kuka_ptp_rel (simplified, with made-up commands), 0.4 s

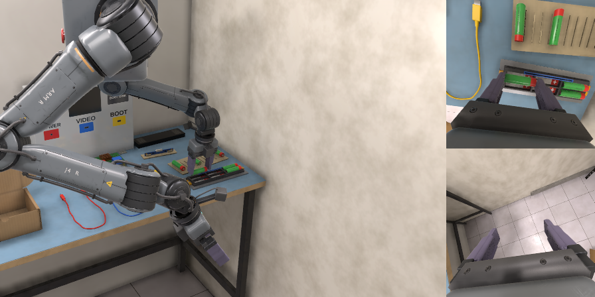R joints -55 6 24 131 -39 -36 -156, 218 -316 203, 53 11 -84, 16 -99 -3, 94. L joints -7 22 -9 87 -56 -75 -4, 317 317 54, -6 16 -98, 93 35 0, 64. Torso joints 658. Base. Camera -37 -1276 969, 24 86 -45, 97 -24 6

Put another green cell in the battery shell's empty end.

L: PTP_REL {A1 0.51, A2 1.23, A3 -2.70, A4 -1.41, A5 2.83, A6 1.84, A7 -0.42}
L: GRIP(54.0)
